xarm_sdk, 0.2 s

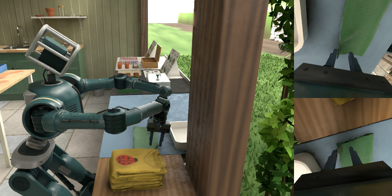R 529 -109 837, -14 1 -99, -99 2 14, 39. L 540 117 839, -33 0 -94, -94 -1 33, 36. Base. Camera 403 -1181 1454, 7 94 -33, 100 -8 -1
right.set_servo_cartesian([529.1, -109.0, 836.9, 171.7, 0.2, -90.9])
right.set_gripper_position(302)
left.set_servo_cartesian([539.5, 117.0, 839.3, 160.5, 0.2, -89.8])
left.set_gripper_position(276)
base.move(0.0, 0.0, 0.0)

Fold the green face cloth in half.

right.set_servo_cartesian([528.3, -109.5, 854.9, 171.7, 0.2, -90.9])
right.set_gripper_position(306)
left.set_servo_cartesian([540.3, 119.2, 857.4, 162.3, 0.1, -85.8])
base.move(0.0, -0.3, 0.0)
